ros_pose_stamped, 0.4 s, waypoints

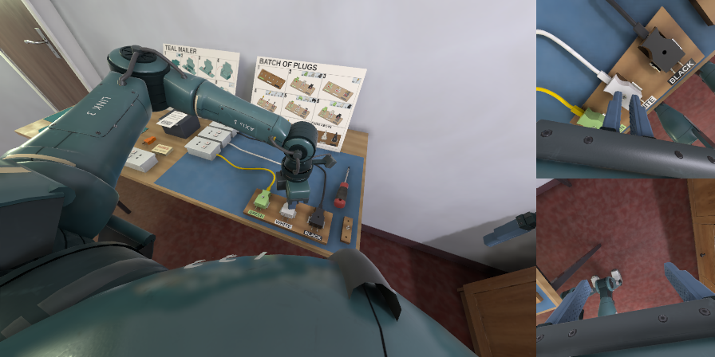R 400 -386 132, 0 0 -100, -14 -99 0, 110. L 387 80 60, 0 -1 -100, -89 -46 0, 13. Base. Head 23 49. Camera 101 30 481, 61 26 -75, 39 -92 0
right_pose: {position: {x: 0.4000, y: -0.3857, z: 0.1319}, orientation: {x: -0.997, y: 0.071, z: -0.001, w: 0.002}}
right_gripper: {position: 0.1100}
left_pose: {position: {x: 0.3875, y: 0.0801, z: 0.0596}, orientation: {x: 0.854, y: -0.520, z: 0.004, w: 0.003}}
left_gripper: {position: 0.0129}
base: {forward: 0.0000, left: 0.0000, turn_left: 0.000}
head: {pan: 0.399, tilt: 0.849}

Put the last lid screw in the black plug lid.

right_pose: {position: {x: 0.4000, y: -0.3858, z: 0.1317}, orientation: {x: -0.997, y: 0.071, z: -0.001, w: 0.002}}
left_pose: {position: {x: 0.3890, y: 0.0428, z: 0.0654}, orientation: {x: 0.981, y: -0.196, z: -0.001, w: 0.003}}
left_gripper: {position: 0.0159}
head: {pan: 0.397, tilt: 0.849}
